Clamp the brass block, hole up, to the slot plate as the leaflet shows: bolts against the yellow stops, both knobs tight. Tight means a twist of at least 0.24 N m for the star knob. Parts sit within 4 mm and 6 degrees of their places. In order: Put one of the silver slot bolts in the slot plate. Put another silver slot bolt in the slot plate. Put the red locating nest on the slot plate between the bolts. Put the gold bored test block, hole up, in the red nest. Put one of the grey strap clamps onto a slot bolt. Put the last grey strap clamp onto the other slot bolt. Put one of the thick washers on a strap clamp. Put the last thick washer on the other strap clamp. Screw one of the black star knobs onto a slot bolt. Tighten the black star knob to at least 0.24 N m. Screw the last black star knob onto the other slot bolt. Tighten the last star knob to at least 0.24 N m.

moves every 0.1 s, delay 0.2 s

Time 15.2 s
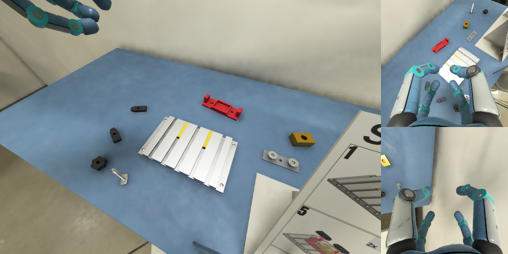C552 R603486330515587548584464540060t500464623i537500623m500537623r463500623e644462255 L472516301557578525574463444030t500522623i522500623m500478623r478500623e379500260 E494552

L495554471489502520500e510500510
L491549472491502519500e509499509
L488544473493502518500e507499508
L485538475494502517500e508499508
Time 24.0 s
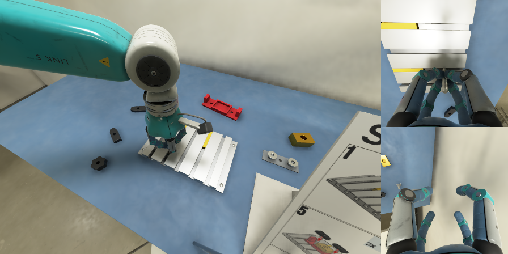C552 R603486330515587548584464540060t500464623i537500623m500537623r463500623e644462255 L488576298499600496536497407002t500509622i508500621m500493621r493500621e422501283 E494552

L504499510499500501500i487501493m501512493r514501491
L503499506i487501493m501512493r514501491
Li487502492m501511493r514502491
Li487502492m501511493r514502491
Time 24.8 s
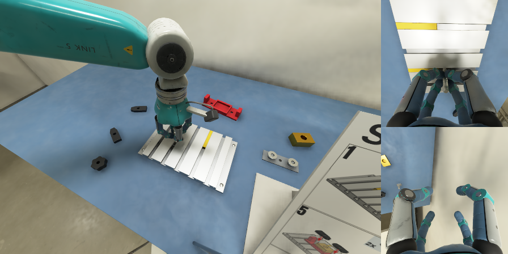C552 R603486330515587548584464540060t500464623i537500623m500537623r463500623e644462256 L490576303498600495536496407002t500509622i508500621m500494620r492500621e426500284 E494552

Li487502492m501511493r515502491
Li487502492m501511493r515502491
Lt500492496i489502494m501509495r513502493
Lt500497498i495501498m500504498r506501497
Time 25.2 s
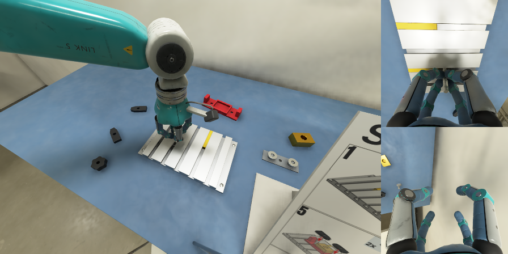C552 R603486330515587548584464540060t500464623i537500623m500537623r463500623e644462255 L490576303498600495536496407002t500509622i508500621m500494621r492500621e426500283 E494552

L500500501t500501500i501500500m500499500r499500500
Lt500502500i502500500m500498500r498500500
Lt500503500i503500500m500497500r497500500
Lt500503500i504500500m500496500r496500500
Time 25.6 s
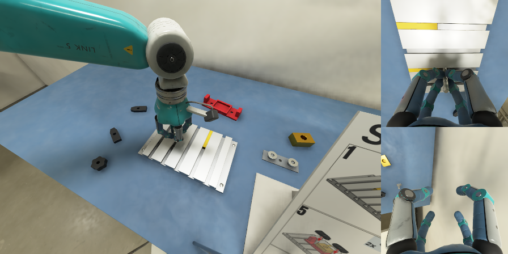C552 R603486330515587548584464540060t500464623i537500623m500537623r463500623e644462255 L490576303498600495537496407006t500512622i509500621m500493621r491500622e426500283 E494552

Lm500496500
Lr498500500
hold
Lt500501500i502500500m500497501r498500500
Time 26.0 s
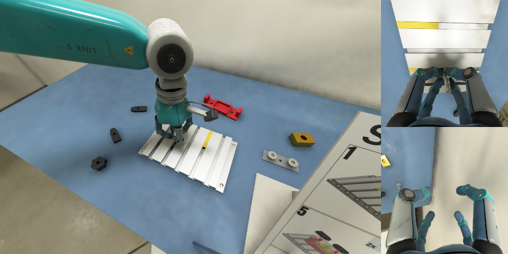C552 R603486330515587548584464540060t500464623i537500623m500537623r463500623e644462255 L490576304498600495537496407012t500515622i513500621m500489621r487500622e427500283 E494552

Lt500502501i503500502m500496502r497500501
Li504500502m500496502r496500501
Lm500496501r497500501
Lt500501500m500497501
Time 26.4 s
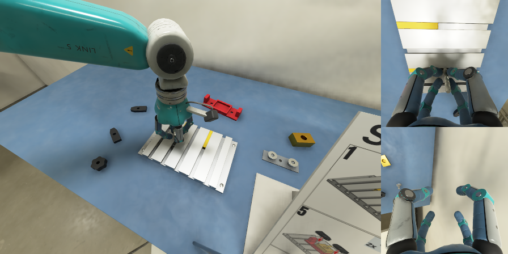C552 R603486330515587548584464540060t500464623i537500623m500537623r463500623e644462255 L490576303498600495537496407017t500516623i515500623m500485622r485500622e427500283 E494552

Lt500501500
Li501500500r499500501
L500498499
hold
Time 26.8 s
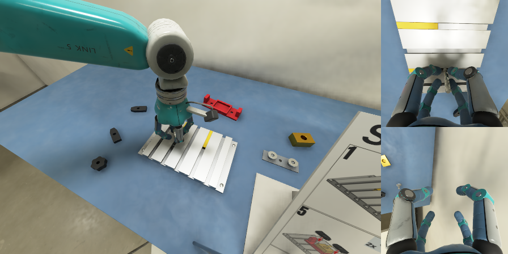C552 R603486330515587548584464540060t500464623i537500623m500537623r463500623e644462255 L490576303498600495536496407021t500517623i517500623m500483623r483500623e427500283 E494552

hold
L500498500
hold
Re500496499
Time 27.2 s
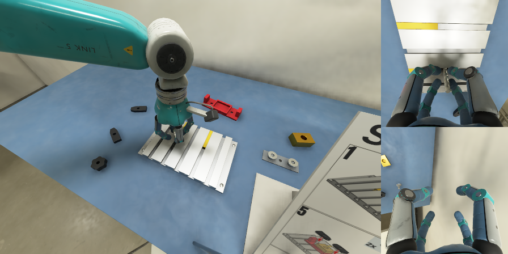C552 R603486330515587548584464540060t500464623i537500623m500537623r463500623e644462255 L490576303498600495536496407021t500517623i517500623m500483623r482500623e426500283 E494552

Re501484494
Re501477491
Re500476491
Re499477492
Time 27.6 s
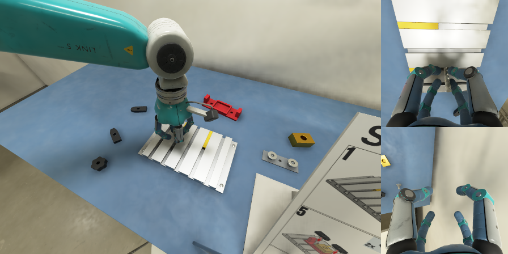C552 R603486330515587548584463540060t500464623i537500623m500537623r463500623e644456253 L490576303498600495536496407021t500517623i518500623m500483623r482500623e426500283 E494552

Re499479492
R501499499e499483493
Re499486494
hold
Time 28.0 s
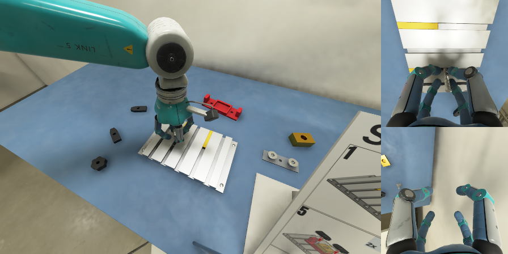C552 R603486330515587548584463540060t500464623i537500623m500537623r463500623e643448250 L490576303498600495537496407021t500517623i518500623m500483623r482500623e426500283 E494552

Re499492497
hold
R500498499
hold
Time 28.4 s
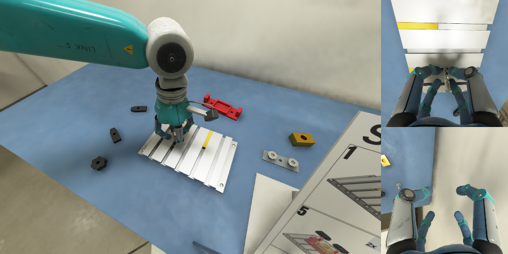C552 R603486330515587548584463541060t500464623i537500623m500537623r463500623e643444249 L490576303498600495536496407021t500517623i518500623m500483623r482500623e426500283 E494552

hold
L500492499
L500483499
L500469500
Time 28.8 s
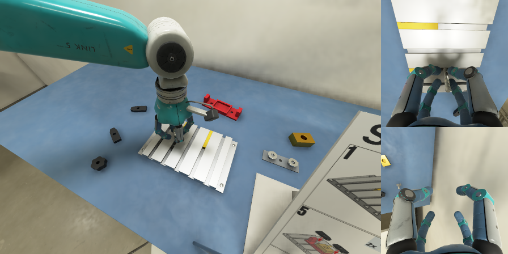C552 R603486330515587548584463541060t500464623i537500623m500537623r463500623e643444249 L490575303498600495536496407021t500517623i518500623m500483623r482500623e426500284 E494552

L497459500500499500500
L484460501502494501500
L468468501505489502500
L455479501508486502500
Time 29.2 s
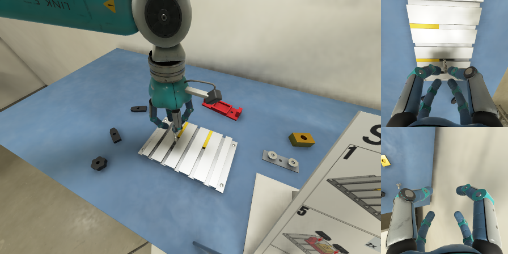C552 R603486330515587548584463541060t500464623i537500623m500537623r463500623e643444249 L488560304497600497540498408021t500517623i518500623m500483623r482500623e420492286 E494552

L450487501509484501500
L447491502510482501500
L447492502510482501500
L447493502510483501500e454496476
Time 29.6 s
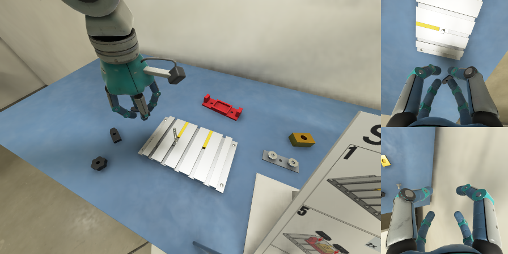C552 R603486330515587548584463541060t500464623i537500623m500537623r463500623e643444249 L467554305495599509560510421021t500517623i518500623m500483623r482500623e401487283 E494552

L447495501510483500500e456495473
L446496501511483499500e457494469
L446496502511483499500
L447497502511483498500
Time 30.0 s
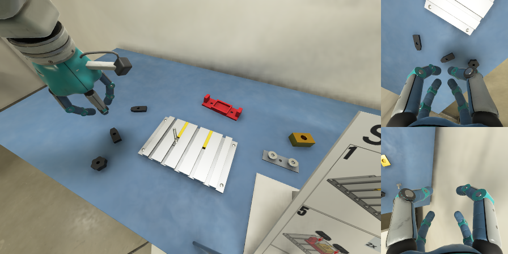C552 R603486330515587548584463541060t500464623i537500623m500537623r463500623e643444249 L444552306491597522578521441021t500517623i518500623m500483623r482500623e382484271 E494552

L447496502511483497500
L446496501511484497500
L447495502512484497500
L450495502511485496500
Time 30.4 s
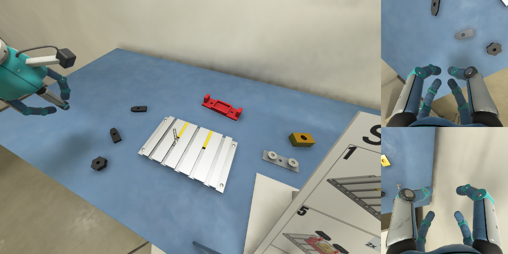C552 R603486330515587548584463541060t500464623i537500623m500537623r463500623e643444249 L421550308488593535591525466021t500517623i518500623m500483623r482500623e367480255 E494552

L454495502510487496500
L465496501508490497500
L479497500505494498500
L490498500503497499500
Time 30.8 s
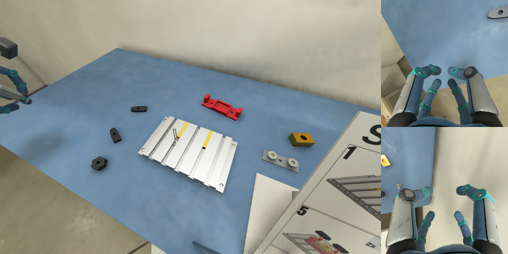C552 R603486330515587548584463541060t500464623i537500623m500537623r463500623e643444249 L402549309485588546597523488021t500517623i518500623m500483623r482500623e359475241 E494552

hold
hold
L500498500
hold
R500500499500500501500
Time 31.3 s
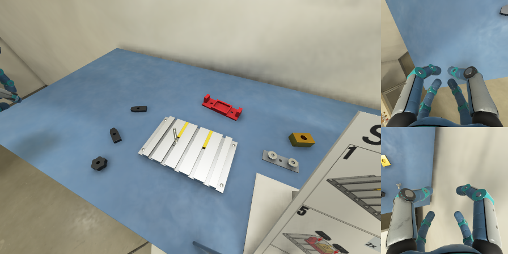C552 R603486330515587548584463541060t500464623i537500623m500537623r463500623e643444249 L399549310485587548597522491021t500517623i518500623m500483623r482500623e358474239 E494552

R500504500499500501500
R500510500498500501500 L500499499
R499517501496499502500
R498523501495498503500e499503505
R498528501494498503500e499503506
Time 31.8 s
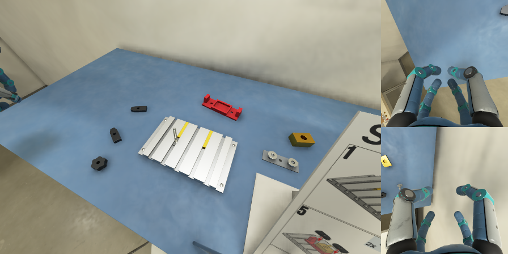C552 R603489330513588546584465542060t500464623i537500623m500537623r463500623e643445250 L399549310485587548597522491021t500517623i518500623m500483623r482500623e358474239 E494552

R499532500494499503500e499503506
R499538498493499504500e500504505
R499541495492498504500e498504508
R500543493492498504500e499505507
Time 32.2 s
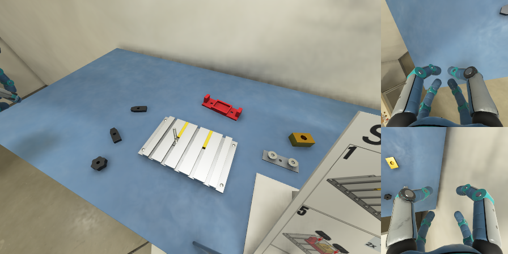C552 R602503330508592538584473546060t500464623i537500623m500537623r463500623e642447253 L399549310485587548597522491021t500517623i518500623m500483623r482500623e358474239 E494552

R502545491492499504500e498505508
R504547487491499504500e498505508
R505546485491499503500e498504508
R507545482492499503500e497502508
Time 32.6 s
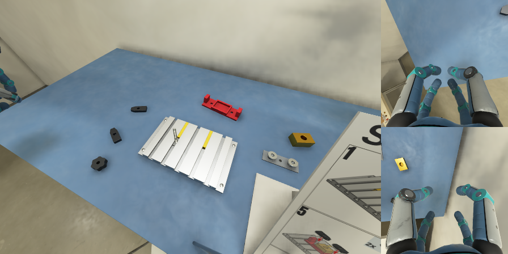C552 R602522327502597526585485551060t500464623i537500623m500537623r463500623e642449256 L399549310485587548597522491021t500517623i518500623m500483623r482500623e358474239 E494552

R510543480493500502500e498503506
R512540478493500501500e498503506
R513537477493500501500e498503506
R514532478494501500500e497502507
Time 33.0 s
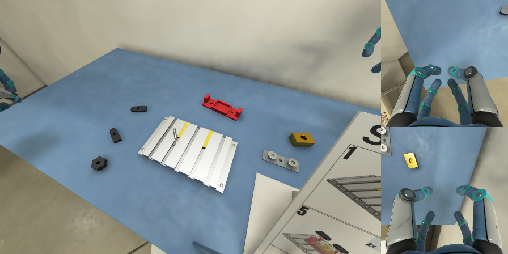C552 R605542319498599514584494553060t500464623i537500623m500537623r463500623e641450259 L399549310485587548597522491021t500517623i518500623m500483623r482500623e358474239 E494552

R515528478495501500500e497500506
R515524479495500499500e498500505
R514519480496500499500e498500504
R513516483497501499500e498500504
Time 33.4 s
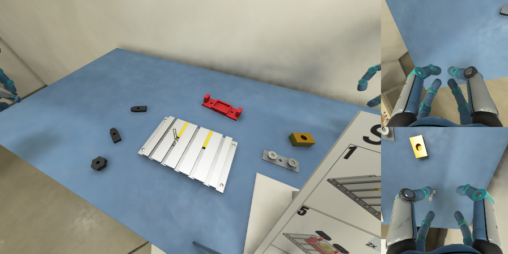C552 R612556309498600505585499553060t500464623i537500623m500537623r463500623e640450262 L399548310485587548597522491021t500517623i518500623m500483623r482500623e358474239 E494552

R511511487498501499500e499501502
R508507490498500499500e499501502
R505504493e499500502
R502501496
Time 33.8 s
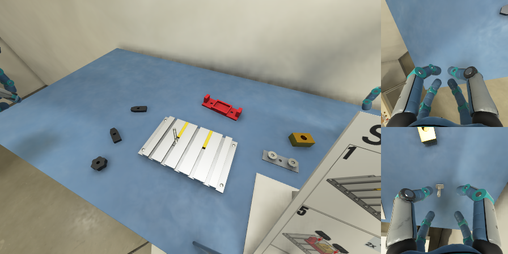C552 R617562302500600501585500552060t500464623i537500623m500537623r463500623e639451263 L399549310485587548597522491021t500517623i518500623m500483623r482500623e358474239 E494552

hold
hold
hold
Rt500506500i494500500m500494500r506500500
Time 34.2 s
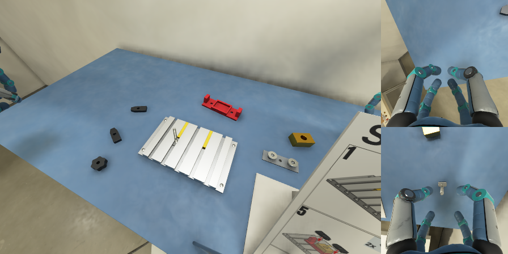C552 R618563301500600500585500553060t500464623i537500623m500537623r463500623e639451263 L399549310485587548597522491021t500517623i518500623m500483623r482500623e358474239 E494552

Rt500512500i488500500m500488500r512500500
Rt500512500i488500500m500488500r512500500
Rt500512500i487500500m500487500r513500500
Rt500506498i491500497m500491497r509500497
Rt500501500i498500500m500498500r502500500
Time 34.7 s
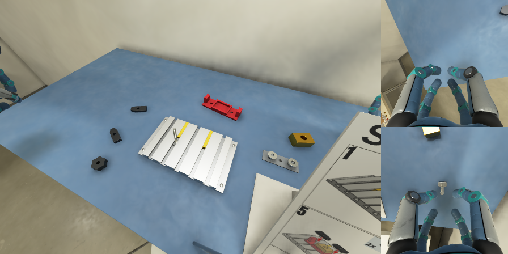C552 R618563301500600500585500553035t500476623i525500624m500525624r475500624e639451263 L399549310485587548597522491021t500517623i518500623m500483623r482500623e358474239 E494552

Rt500504499i494500498m500494498r506500498
Rt500516493i478500489m500478489r522500489
R500499500t500502501i498500501m500498501r502500501
Rt500509496i487500494m500487494r513500494
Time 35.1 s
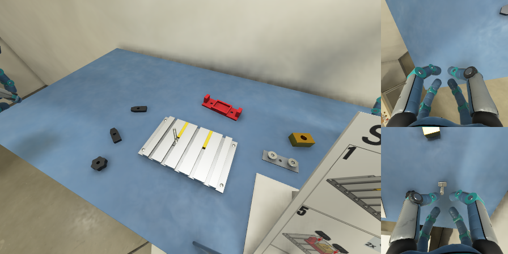C552 R618563301500600500585500553018t500484621i515500620m500515620r485500620e639451263 L399549310485587548597522491021t500517623i518500623m500483623r482500623e358474239 E494552

Rt500493504i510500505m500510505r490500505
hold
Rt500493503
hold
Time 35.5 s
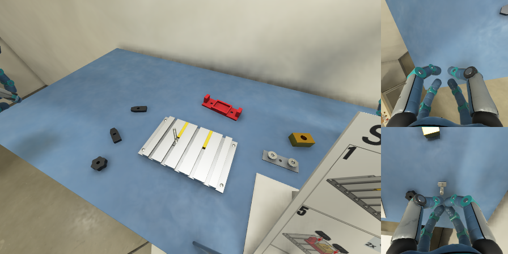C552 R618563301500600500585500553016t500484622i514500621m500514621r486500621e639451263 L399549310485587548597522491021t500517623i518500623m500483623r482500623e358474239 E494552

Ri502500501r498500501
R500500499t500501500
R499504498t500505498i494500498m500494498r506500498
R499510497t500501500i499500500m500499500r501500500e500509503
R499516496t500504498i493500497m500494497r507500497e500513504
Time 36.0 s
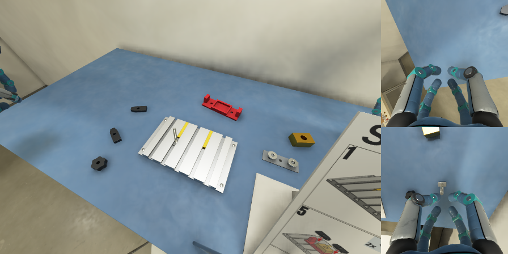C552 R618564301500600500585500553023t500482623i519500623m500518623r481500623e639451264 L399549310485587548597522491021t500517623i518500623m500483623r482500623e358474239 E494552

R499520497t500499501i501500501m500501501r499500501
R499521498t500504499i494500498m500495498r506500498
R500520499t500507497i489500495m500489495r511500495
R501519500t500499501i502500501m500502501r498500501
